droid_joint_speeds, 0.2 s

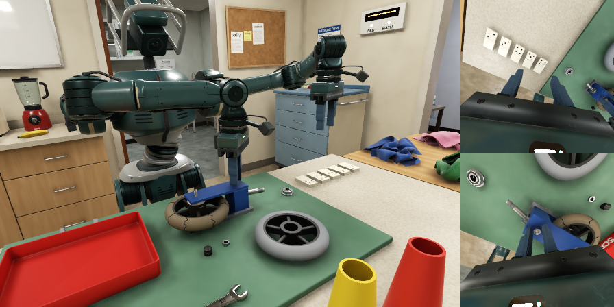R joints 98 0 -94 73 -81 89 -150, 461 74 102, -1 0 -100, 69 -73 0, 20. L joints 108 64 -90 90 -82 105 -137, 462 385 195, 0 0 -100, 27 -96 0, 56. Torso joints 378. Base. Camera 970 -215 360, -83 46 -31, 49 87 -5

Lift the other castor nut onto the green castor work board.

[0.01, 0.00, -0.01, 0.00, 0.01, -0.01, 0.28, 0.75, 0.00, 0.00, 0.00, 0.00, 0.00, 0.00, 0.00, 0.49, 0.000, 0.000, 0.000, 0.00]
